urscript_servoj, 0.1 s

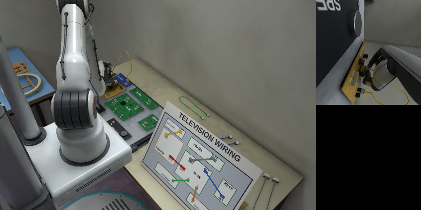R joints -56 49 127 32 -80 -42, 460 464 56, 85 13 -51, -7 99 14, 1, tips 25 50 154, 26 81 156, 9 64 89, -14 61 79, -31 59 72. Torso joints 585. Base. Camera -142 -636 967, 47 57 -67, 77 -64 0
servoj([-0.9759, 0.8560, 2.2217, 0.5522, -1.3984, -0.7306])
rq_move(254)
set_thumb([0.025, 0.050, 0.154])
set_index([0.026, 0.081, 0.156])
set_middle([0.009, 0.064, 0.089])
set_ring([-0.014, 0.061, 0.079])
set_little([-0.031, 0.059, 0.072])
set_torso([0.585])
set_base([0.000, 0.000, 0.0000])

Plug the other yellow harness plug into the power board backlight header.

servoj([-0.9795, 0.8513, 2.2249, 0.5569, -1.3994, -0.7320])
rq_move(255)
set_thumb([0.028, 0.064, 0.149])
set_index([0.029, 0.067, 0.149])
set_middle([0.009, 0.064, 0.090])
set_ring([-0.014, 0.062, 0.079])
set_little([-0.031, 0.059, 0.073])
set_base([0.000, 0.000, -0.0001])
